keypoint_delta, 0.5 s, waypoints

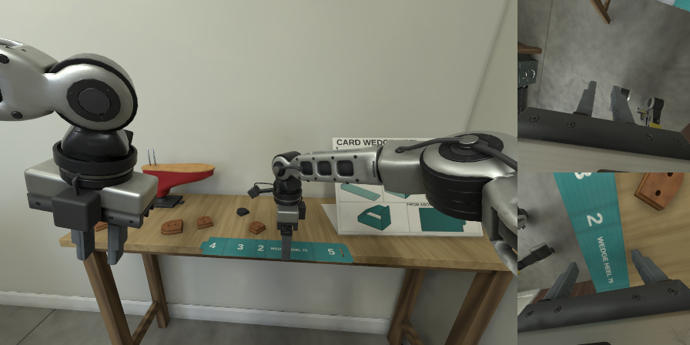R 68 345 445, 0 100 0, 8 0 100, 88. L -213 189 225, -30 95 9, 95 29 8, 26. Base. Camera 373, 0 33 95, 100 0 0

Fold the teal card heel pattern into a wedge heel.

R568465410474496556472502425 L538579508427476526441448535 B500500500
